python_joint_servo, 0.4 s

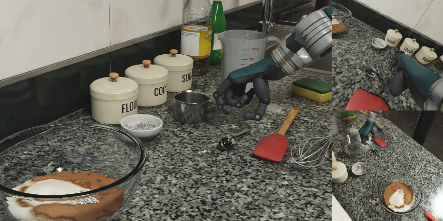R joints 90 104 -114 114 37 -36 85, 423 -490 42, 25 16 -95, 75 -66 9, 13, tips 18 27 106, 17 67 107, 7 44 74, -10 41 66, -22 39 59. Torso joints 747. Camera 747 263 391, -21 -90 -38, -98 22 2
arm.servo_j([1.566, 1.822, -1.988, 1.989, 0.654, -0.633, 1.492])
arm.gripper.move(0.013)
arm.move_thumb(0.018, 0.027, 0.106)
arm.move_index(0.017, 0.067, 0.107)
arm.move_middle(0.007, 0.044, 0.074)
arm.move_ring(-0.010, 0.041, 0.066)
arm.move_little(-0.022, 0.039, 0.059)
torso.move(0.747)

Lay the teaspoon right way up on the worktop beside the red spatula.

arm.servo_j([1.478, 1.756, -1.871, 1.920, 0.883, -0.529, 1.077])
arm.move_little(-0.021, 0.039, 0.059)
